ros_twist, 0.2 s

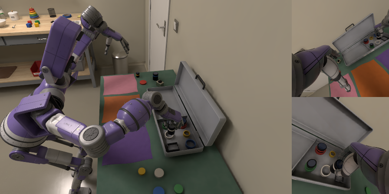R 675 -257 914, 1 0 -100, 98 -20 1, 31, tips 14 22 124, 24 68 126, 6 68 126, -10 43 56. L 440 109 1166, 0 0 -100, -100 0 0, 96, tips 15 12 123, 21 -106 124, 4 -106 125, -13 -107 122. Base. Camera 437 -832 1613, 14 76 -64, 98 -18 0

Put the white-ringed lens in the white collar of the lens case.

right_twist: {linear: {x: -0.006, y: 0.059, z: -0.091}, angular: {x: 0.00, y: 0.02, z: 0.04}}
right_gripper: {position: 0.016}
right_thumb: {thumb_x: 0.000, thumb_y: 0.000, thumb_z: 0.000}
right_index: {index_x: 0.000, index_y: 0.000, index_z: 0.000}
right_middle: {middle_x: 0.000, middle_y: 0.000, middle_z: 0.000}
right_ring: {ring_x: 0.000, ring_y: 0.000, ring_z: 0.000}
left_twist: {linear: {x: 0.000, y: 0.000, z: 0.000}, angular: {x: 0.00, y: 0.00, z: 0.00}}
left_gripper: {position: 0.096}
left_thumb: {thumb_x: 0.000, thumb_y: 0.000, thumb_z: 0.000}
left_index: {index_x: 0.000, index_y: 0.000, index_z: 0.000}
left_middle: {middle_x: 0.000, middle_y: 0.000, middle_z: 0.000}
left_ring: {ring_x: 0.000, ring_y: 0.000, ring_z: 0.000}
cmd_vel: {linear: {x: 0.000, y: 0.000}, angular: {z: 0.00}}
